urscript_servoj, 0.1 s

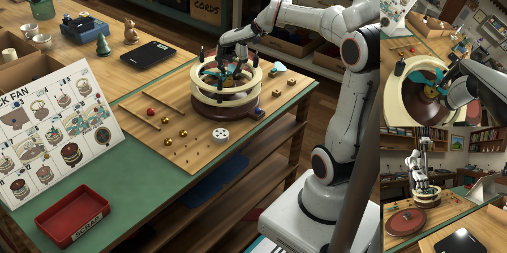R joints 26 -7 112 20 54 -71, 567 -127 131, 7 1 -100, 97 21 7, 10, tips 21 44 177, 27 88 178, 5 62 106, -14 57 94, -30 55 85. Torso joints 305. Base. Camera -240 860 883, 56 -54 -62, -71 -70 -3
servoj([0.4603, -0.1152, 1.9487, 0.3554, 0.9401, -1.2378])
rq_move(237)
set_thumb([0.021, 0.044, 0.177])
set_index([0.027, 0.088, 0.178])
set_middle([0.005, 0.062, 0.106])
set_ring([-0.014, 0.057, 0.094])
set_little([-0.030, 0.055, 0.085])
set_torso([0.305])
set_base([0.000, 0.000, 0.0000])

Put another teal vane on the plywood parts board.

rq_move(249)
set_thumb([0.021, 0.049, 0.177])
set_index([0.027, 0.082, 0.178])
set_base([0.000, 0.000, 0.0002])
